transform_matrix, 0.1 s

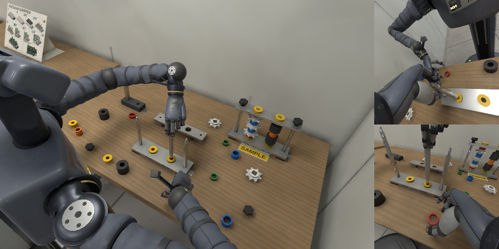R 362 -108 61, -17 46 -87, 93 36 1, 46, tips 15 5 124, 15 88 126, 6 43 74, -10 40 66, -21 39 60. L 456 17 200, -3 -4 -100, 63 78 -5, 11, tips 15 -33 124, 23 -60 126, 6 -59 125, -10 -43 56, -22 -42 51. Camera 79 -514 849, 48 55 -69, 78 -62 4
right matrix: -0.316 0.933 -0.170 0.362 0.815 0.359 0.455 -0.108 0.486 0.005 -0.874 0.061; gripper: 0.046; thumb: 0.015 0.005 0.124; index: 0.015 0.088 0.126; middle: 0.006 0.043 0.074; ring: -0.010 0.040 0.066; little: -0.021 0.039 0.060
left matrix: -0.779 0.626 -0.032 0.456 0.627 0.778 -0.036 0.017 0.003 -0.048 -0.999 0.200; gripper: 0.011; thumb: 0.015 -0.033 0.124; index: 0.023 -0.060 0.126; middle: 0.006 -0.059 0.125; ring: -0.010 -0.043 0.056; little: -0.022 -0.042 0.051

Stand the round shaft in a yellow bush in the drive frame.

right matrix: -0.316 0.933 -0.170 0.362 0.815 0.359 0.455 -0.108 0.486 0.006 -0.874 0.061; thumb: 0.015 0.006 0.124; index: 0.015 0.089 0.125; little: -0.021 0.038 0.059
left matrix: -0.779 0.626 -0.032 0.456 0.627 0.778 -0.036 0.017 0.002 -0.048 -0.999 0.195; gripper: 0.000; thumb: 0.016 -0.054 0.116; index: 0.021 -0.047 0.121; middle: 0.005 -0.049 0.120; ring: -0.010 -0.043 0.055; little: -0.021 -0.042 0.051
